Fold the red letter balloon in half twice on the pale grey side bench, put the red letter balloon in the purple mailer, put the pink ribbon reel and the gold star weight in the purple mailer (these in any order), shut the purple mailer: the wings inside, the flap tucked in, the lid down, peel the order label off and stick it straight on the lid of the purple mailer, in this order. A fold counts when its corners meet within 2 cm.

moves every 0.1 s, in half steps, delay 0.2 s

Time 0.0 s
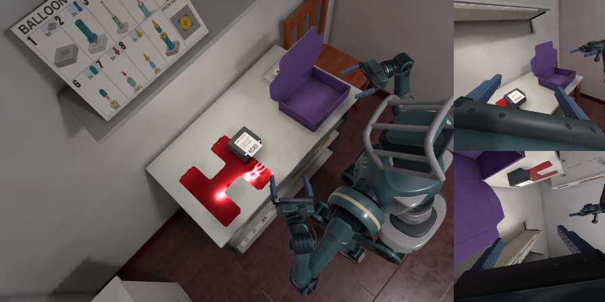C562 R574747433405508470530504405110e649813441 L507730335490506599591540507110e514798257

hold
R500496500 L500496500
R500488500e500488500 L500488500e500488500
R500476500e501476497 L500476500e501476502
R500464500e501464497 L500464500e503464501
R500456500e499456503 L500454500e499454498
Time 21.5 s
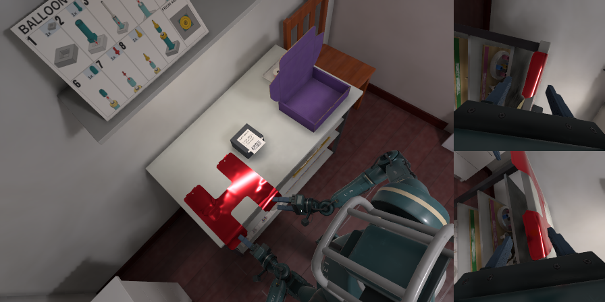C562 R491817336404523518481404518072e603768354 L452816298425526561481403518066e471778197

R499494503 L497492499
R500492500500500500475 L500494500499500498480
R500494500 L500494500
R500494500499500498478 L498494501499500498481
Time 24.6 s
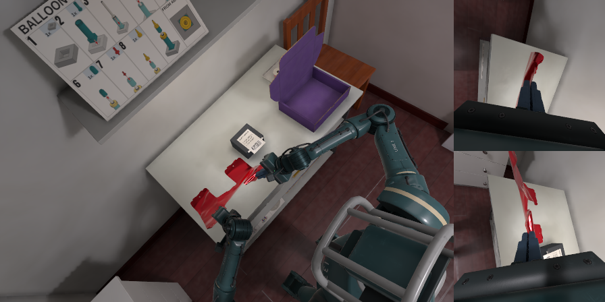C562 R478756349433574502440444557002e584720378 L440756310454583532440444557001e444753235

R488404511487500487500 L486406512488500489500e460368520
R488408511488500489500 L489408512489500488500e477380520
R491422508490500490500 L490422510490500490500e488404515
R493446504493500493500 L494446506493500493500e496438508
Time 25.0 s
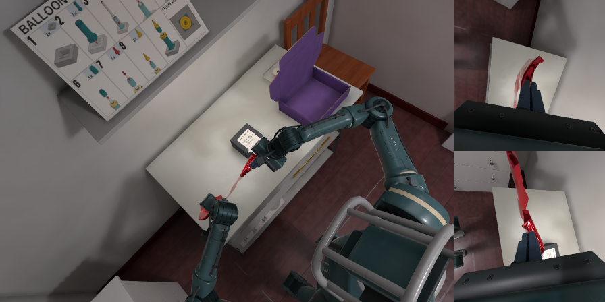C562 R476735351440579495435455562002e578710378 L437735313461589525436455562001e435726240

R495470503 L495472503e500468507
L498490501499500498500e499490498
hold
hold
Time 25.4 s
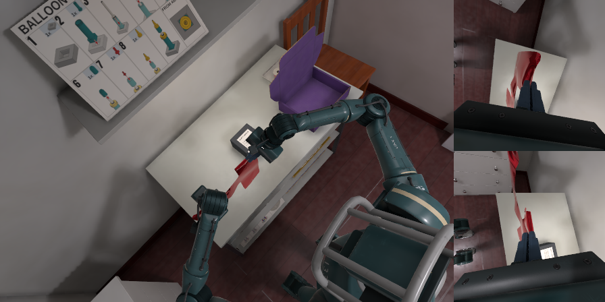C562 R475728352442581492434459563002e575706377 L436728313465591522434459563001e435717241

R500502500499500498500
hold
hold
hold
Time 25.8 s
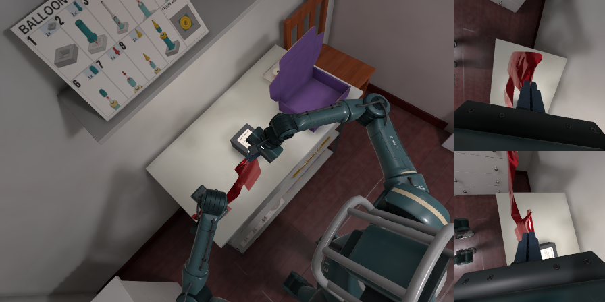C562 R475728352443581492434460563002e575706377 L436728313465591522434459563001e435717241

hold
hold
hold
hold
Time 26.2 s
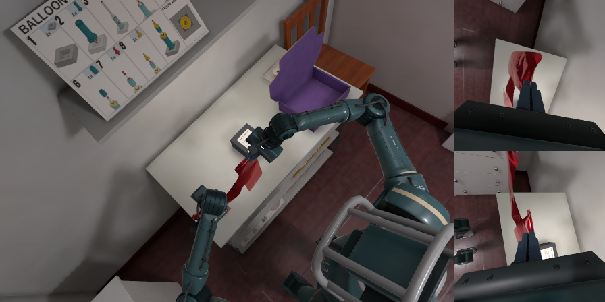C562 R475728352443581492434459563002e575706377 L436728313465591522434459563001e435717241

hold
hold
hold
L507500496502490496500e499492498
R497500499 L514500488507478493500e496490491
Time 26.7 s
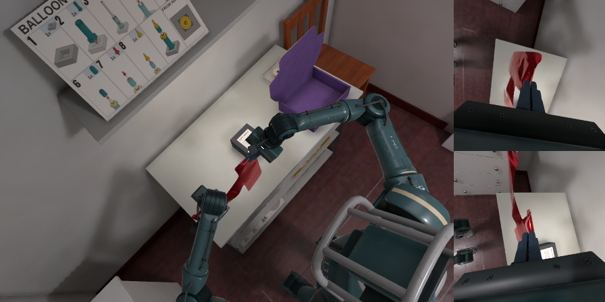C562 R475728352443581492434459563002e575706377 L436728313465591522434459563001e435717241

R494496499 L523498480511464488500e494486485
R492494498 L528498474514452485500e494480485
R489496498e494494499 L531498474515448483500e495470479
R487498499 L531500479517448482500e496456476
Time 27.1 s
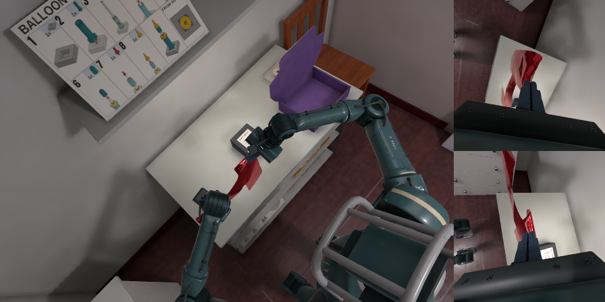C562 R474728352443581492434460563002e574706377 L440727310466592521421460546001e434714239

R483496500 L528498484517448482500e496452473
R479494497 L526498485517446482500e498450472
R478498496 L525498490517446482500e502450477
R476498497 L523500494517446482500e504448478
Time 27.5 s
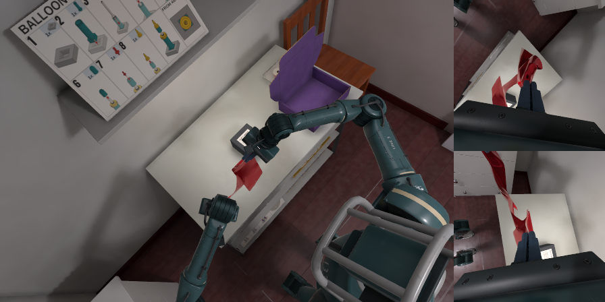C562 R471727352443582492434460563002e570705376 L446727306469593520406467508001e433705233

R473498496 L521498498514450478500e504470488
R473498496499500498500 L518498502515452473500
R471498496498500497500 L514498507516454467500
R472498497495500496500 L512500511515458466500
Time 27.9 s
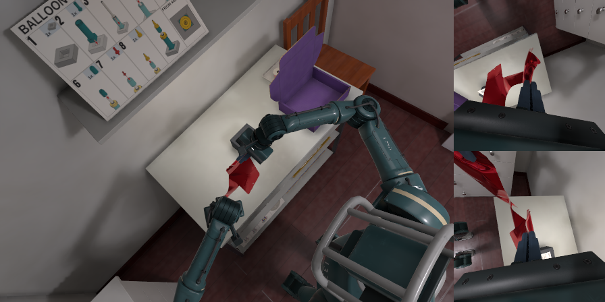C562 R465726351443582492434460563002e565704374 L451727305475595520407482468001e434698230

R472498497495500496500 L510500515517460464500
R471498496495500496500 L508500519519458463500
R471500496497500495500 L506498520520458465500
R471500496496502493500 L503500522521458467500
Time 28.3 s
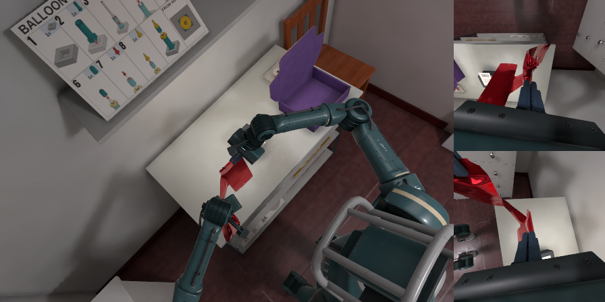C562 R459726350445583489432464564002e558703372 L453727308492596527421510440001e433702228

R472500497494502494500 L501500526522458468500
R471500496495500496500 L497500528523456470500
R471500496495500496500 L497500531524454474500
R473500496494500494500 L495500532523454477500
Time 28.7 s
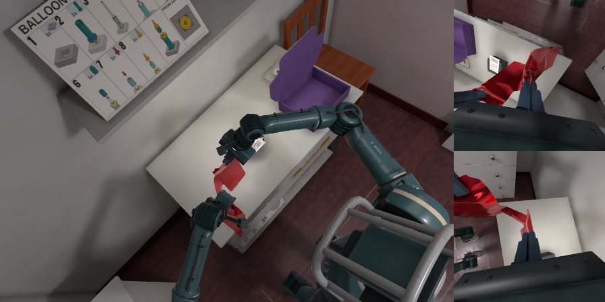C562 R453726349449585486431469566002e551703368 L454726313504591541448537423001e432707224

R474500498494500494500 L492500534524452479500
R474502498497500495500 L489500537524452482500
R476502497497500495500 L487502538523450484500
R479502497494500494500 L485502539523448487500
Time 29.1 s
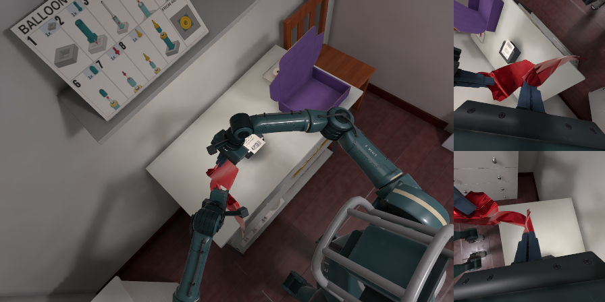C562 R447726348452586483430474567002e544702364 L452727320501582558484557419001e431711223

R481502496494500494500 L484504540523446492500
R482502498495500496500 L479504541521446495500
R486502497495500496500 L478504539519446497500
R488504501494500494500 L478502539517446500500
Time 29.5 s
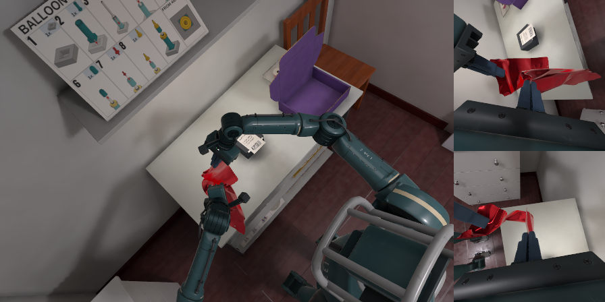C562 R443727348456587480429480567002e538701359 L448727328482572567518570430001e432713227

R488504503 L476502540517448503500
R482502510500500500500 L470502542519452507500
R469500526511500509500 L459502547522468514500
R454498543520502518500 L449498554525486522500e510538525
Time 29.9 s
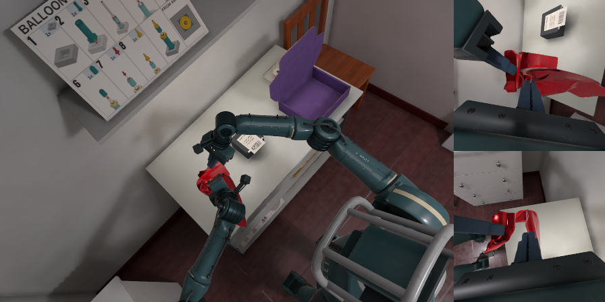C562 R440728348458588477428484568002e534701356 L443728337456563564540578451001e434714239

R444498553524502525500 L443496558527496525500e511558519
R438500559526500528500 L439498560528500527500e514572517
R436502563526500528500 L436500563528500527500e520580518
R434500564525500526500 L436498563528500527500e527580523
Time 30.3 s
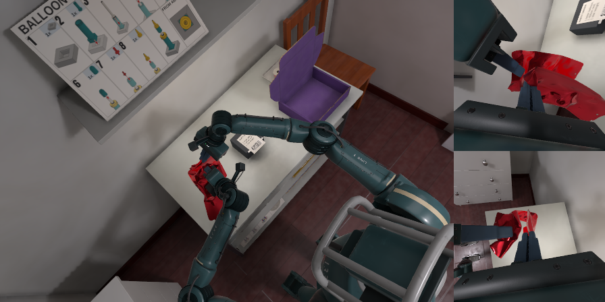C562 R430727357446584489432465565002e531701352 L432728348441543568531590470001e437725244

R447502553522500521500 L447500550522500521500e528568520
R461502539516502516500 L461502536516500516500e523548516
R479500522510502510500 L479500519e513526508
L493498507503500505500
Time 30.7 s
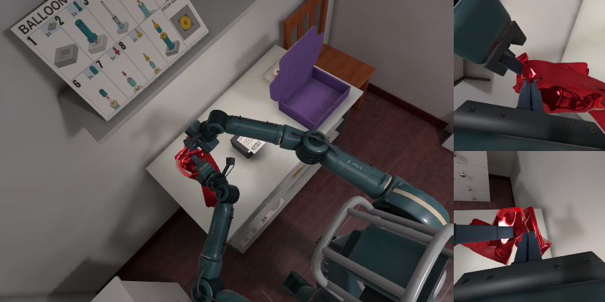C562 R418728369433574501440444557002e524702344 L420728360435521573515598485001e442738249

L500498500501500502500
hold
hold
hold
